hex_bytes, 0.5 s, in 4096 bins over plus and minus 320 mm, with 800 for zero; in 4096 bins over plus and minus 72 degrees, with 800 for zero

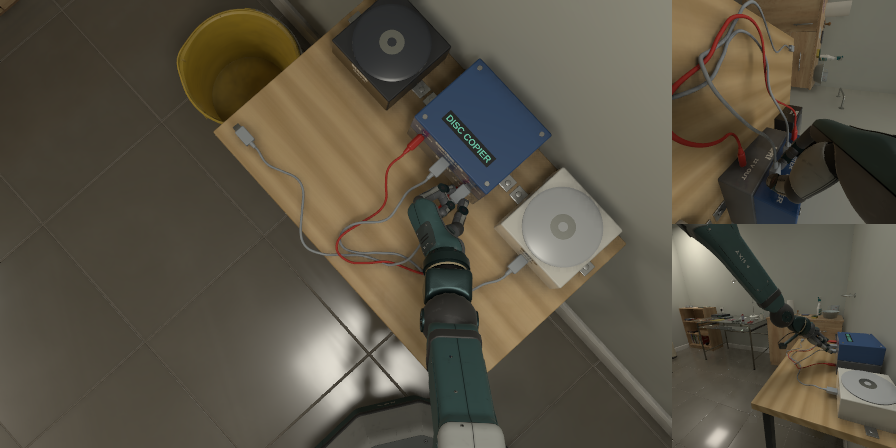R 189 1280 164, 57 62 53, -69 2 72, 4, tips 17 33 124, 16 60 125, 6 45 63. Base. Camera 1373, 1 100 10, 100 -1 0

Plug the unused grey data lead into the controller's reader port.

7ED7FF8177FF7CD7BBFFF7FA8287E58097D57E0800800800800800800
